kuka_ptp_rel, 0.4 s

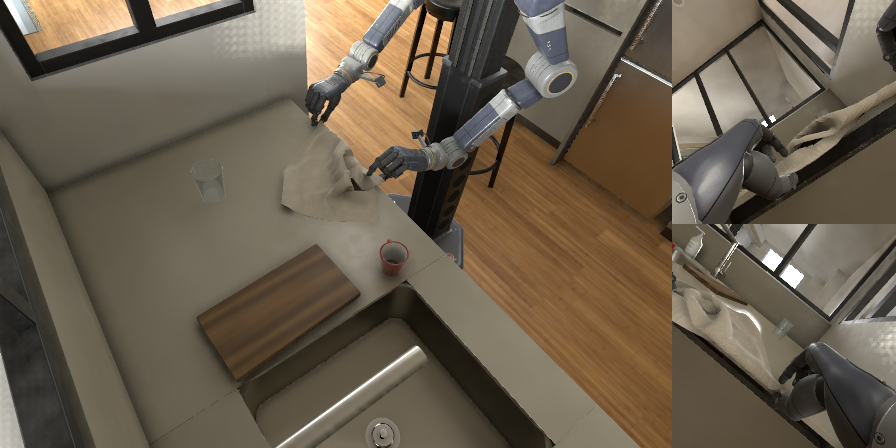R joints -6 -33 -5 93 -9 11 5, 369 -116 966, 55 13 -82, 80 19 57, 6, tips 15 31 124, 15 61 126, 6 43 74, -10 40 66, -21 39 60. L joints -21 -25 -1 63 15 63 -10, 360 137 959, 87 -12 -47, -46 7 -88, 15, tips 15 -24 125, 15 -66 126, 7 -43 74, -10 -40 66, -21 -39 59. Torso joints 825. Camera 911 728 1795, -36 -49 -79, -82 57 2

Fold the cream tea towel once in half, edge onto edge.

R: PTP_REL {A1 -0.65, A2 -0.27, A3 0.49, A4 1.19, A5 0.02, A6 -0.89, A7 0.31}
R: GRIP(0.4)
R: SET_thumb({thumb_x 0.1, thumb_y 5.2, thumb_z 0.0})
R: SET_index({index_x 0.5, index_y -5.9, index_z 0.1})
L: PTP_REL {A1 0.26, A2 -1.75, A3 -0.48, A4 1.73, A5 0.11, A6 0.10, A7 -0.32}
L: GRIP(3.0)
L: SET_thumb({thumb_x 0.1, thumb_y -6.0, thumb_z 0.1})
L: SET_index({index_x 1.1, index_y 8.2, index_z 0.1})
